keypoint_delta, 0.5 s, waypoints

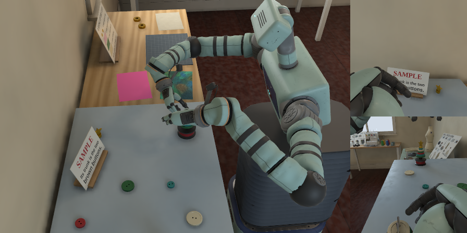R 28 889 1002, 70 69 -19, -27 0 -96, 28, tips 12 11 105, 12 67 106, 5 36 62. L -10 750 825, -26 67 70, 94 0 34, 32, tips 13 -9 105, 12 -69 105, 5 -37 62. Base. Camera 994, -1 67 74, 100 1 0

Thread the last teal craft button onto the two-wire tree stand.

R476461531498499468477499467t500500500i500499500m500500500 L520577460461501490484501482t500493500i501508499m500500499 B500500500
